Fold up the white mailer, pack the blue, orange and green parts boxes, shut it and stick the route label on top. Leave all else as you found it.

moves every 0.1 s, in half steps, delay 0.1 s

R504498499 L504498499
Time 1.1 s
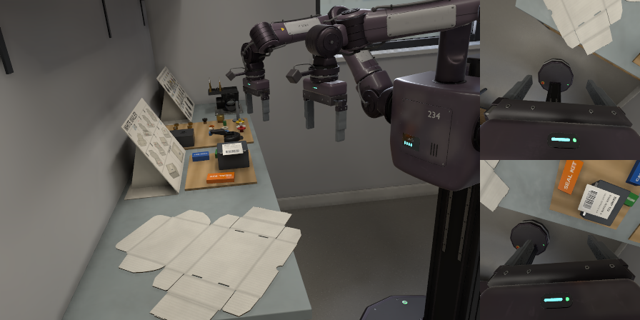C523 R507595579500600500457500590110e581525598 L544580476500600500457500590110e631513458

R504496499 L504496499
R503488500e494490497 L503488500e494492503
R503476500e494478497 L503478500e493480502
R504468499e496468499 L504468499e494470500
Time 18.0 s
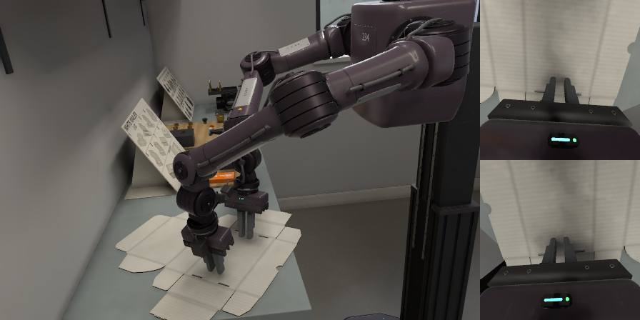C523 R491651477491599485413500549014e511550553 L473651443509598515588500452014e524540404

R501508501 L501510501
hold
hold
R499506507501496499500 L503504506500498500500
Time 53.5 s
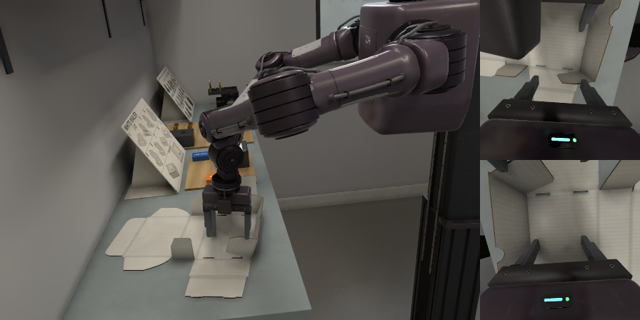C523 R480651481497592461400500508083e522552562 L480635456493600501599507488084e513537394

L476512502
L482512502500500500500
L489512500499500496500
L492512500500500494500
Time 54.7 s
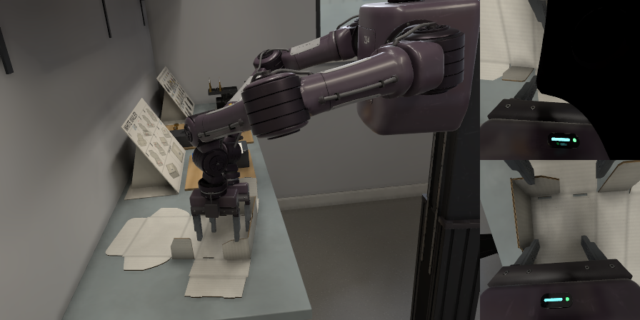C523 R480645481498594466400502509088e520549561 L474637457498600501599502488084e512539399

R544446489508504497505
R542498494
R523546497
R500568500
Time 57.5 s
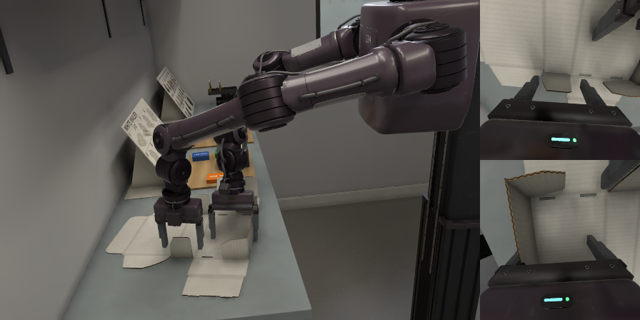C523 R483652478495596472401498513107e519551555 L451644461496600500599504485083e508544422

hold
hold
L506498500500500497500
L513498498501500496500
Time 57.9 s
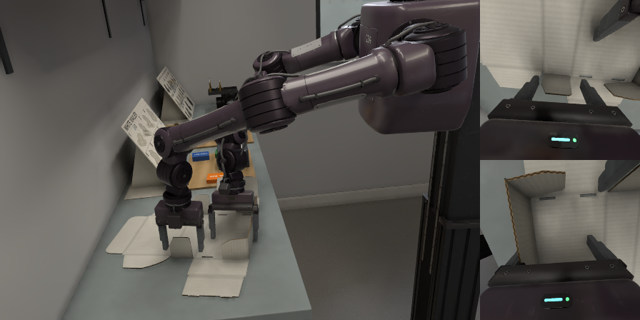C523 R483652478495596472401498513107e519551555 L451645461496600500599504486083e508545423

L514498497500500494500
L513496496
L517492497498500493500
L521488495498500490500
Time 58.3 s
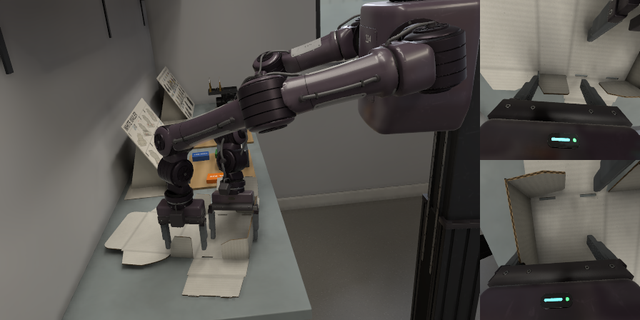C523 R483652478495596472401498513107e519551555 L453644461499600500599501486084e508544421

L527484495498500487497
L532482495498500487500
L539482494498500487500
L541486492
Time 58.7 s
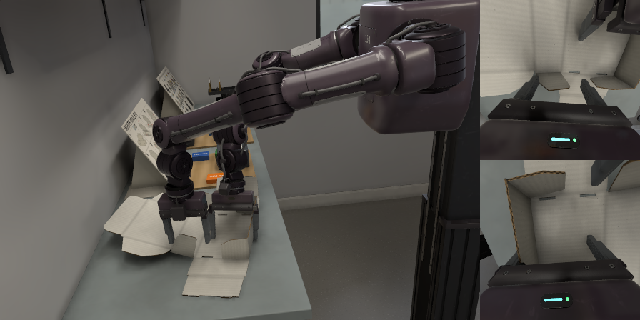C523 R483652478495596472401498513107e519551555 L456639461504600500599496486085e508541420

L531496491498500490500
hold
hold
hold
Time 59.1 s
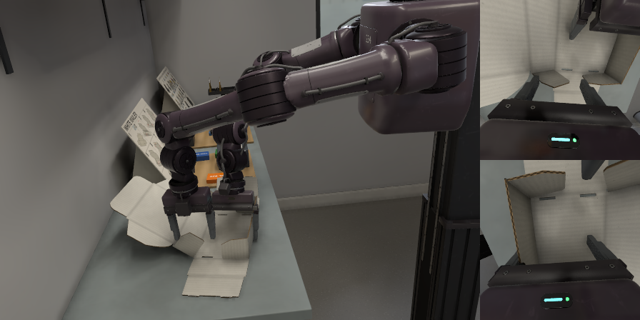C523 R483652478495596472401498513107e519551555 L460637460506600499599494486083e508540417

hold
hold
L518506495e501492504
L528502494
L532500492
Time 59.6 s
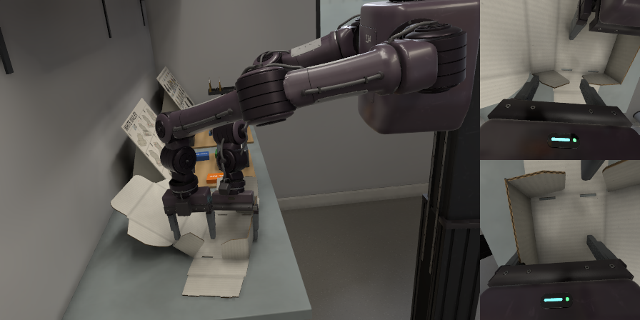C523 R483652478495596472401498513107e519551555 L460636460506600499599494486083e508538416

L535502492e504492484
L535504492
L538506492
L538510492
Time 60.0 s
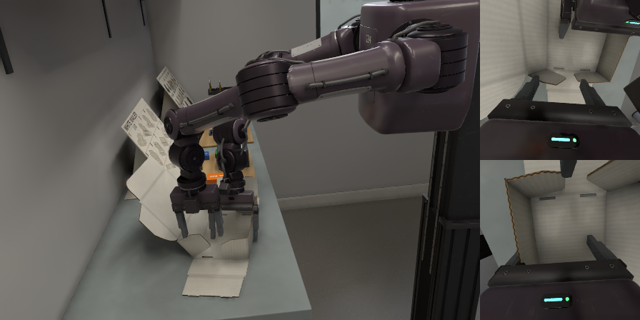C523 R483652478495596472401498513107e519551555 L466635459506600499599494486082e508536411

L534512494
L523510494
hold
hold
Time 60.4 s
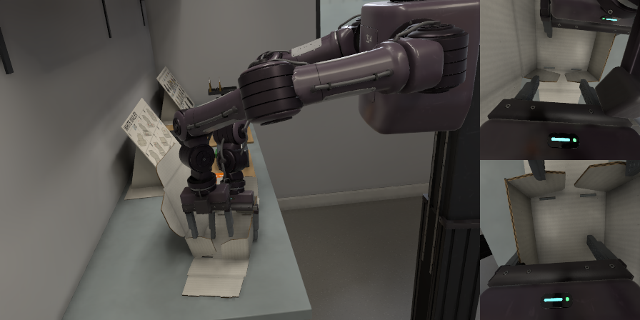C523 R483652478495596472401498513107e519551555 L472635458507600499599493486082e509536407

L504508499
L504508499499500499492
L506512500502498507500
L507516498503498514500
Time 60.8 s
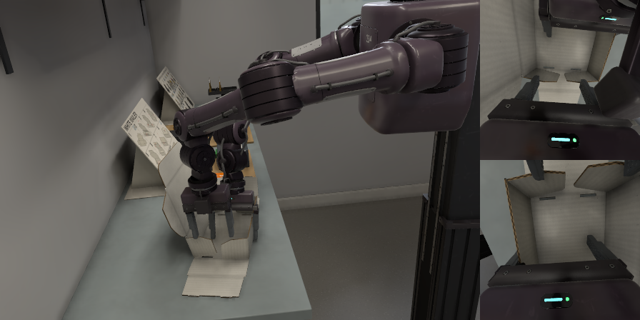C523 R483652478495596472401498513107e519551555 L472635458505600499599495486082e509536407

L511516497502498507500
L516512498500498494500
L516510498497500489500
L514510497497500489500
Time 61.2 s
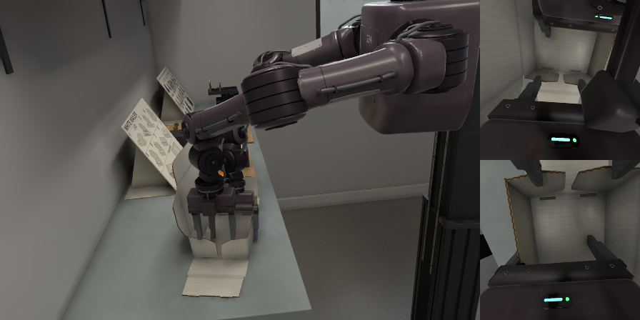C523 R483652478495596472401498513107e519551555 L474637458501600500599499488074e510537403

L510512498500500497500
L504512499501502504500
L504510501
L504508507500502500500
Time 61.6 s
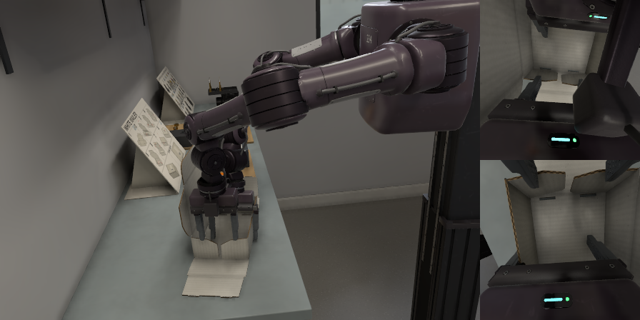C523 R483652478495596472401498513107e519551555 L475637458501600500599499487074e510537402

L506510511501504499500
L506512511500504497500
L506514508
L504516504501500499496
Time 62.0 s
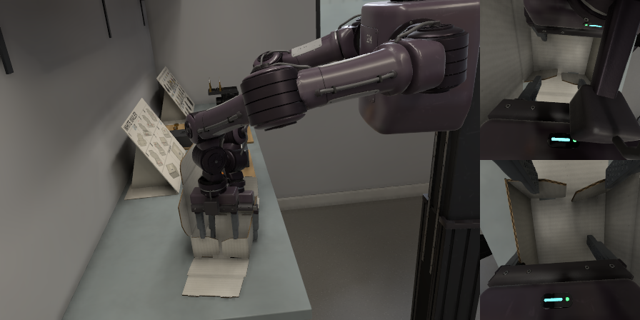C523 R483652478495596472401498513107e519551555 L475637460500600500599499485074e510537403

L507518501501500499500
L508518500
hold
hold
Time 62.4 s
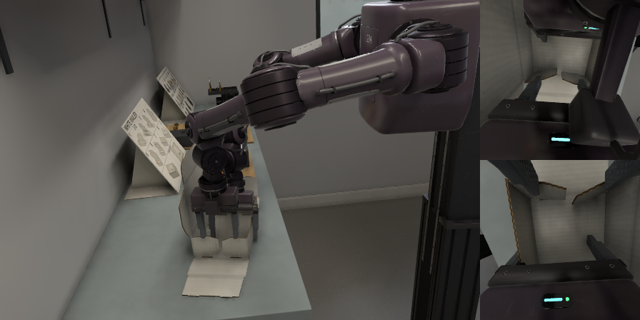C523 R483652478495596472401498512107e519551555 L475637460500600500599500485072e510537404

hold
hold
R509500503
R513474501
R514436500
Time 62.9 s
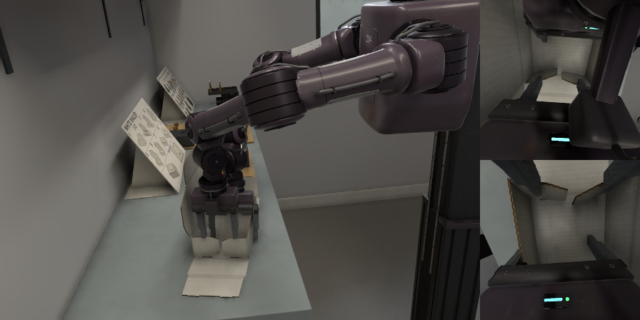C523 R483652479496596472401499512108e519551555 L475638460500600500599500485070e510537404

R511406500
R509402514501500499500
R506410531504500499491e502448530
R505436561504500499500e511456544
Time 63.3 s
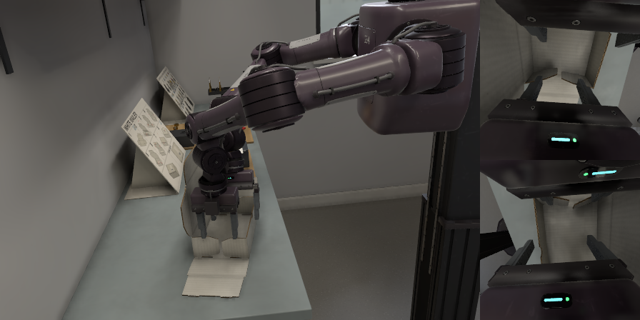C523 R485634480498596473401502512108e519543561 L475638460500600500599500485070e510537403

R505464588506500500483e524472559
R506478603506500500500e532478567
R505482605507502501480e532478562
R506484600508502500500e536480554 Le499504507
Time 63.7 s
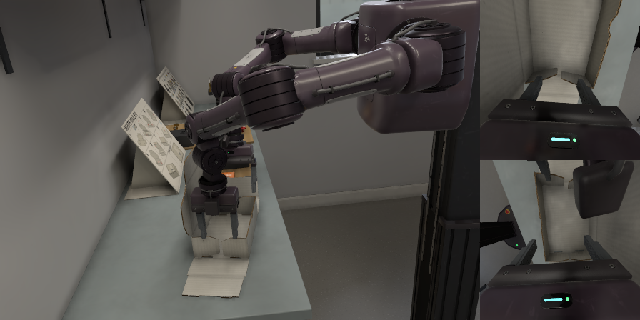C523 R486624497498597476401501512091e524535574 L475638460500600500599500485070e510537403

R506482592507500498497
R506488575506500500500
R505492552506500500500
R502496524
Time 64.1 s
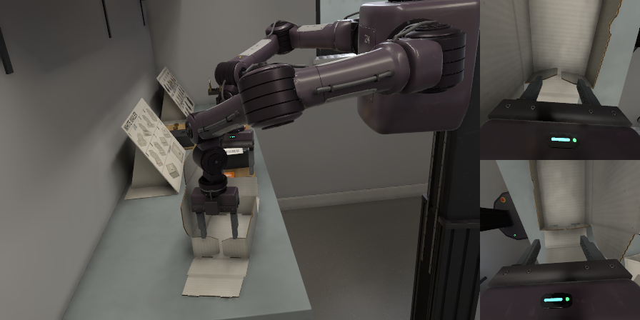C523 R487620518498598481401500513081e533531586 L475638460500600500599500485070e510536403

R500498506
hold
hold
R500502520503502500500
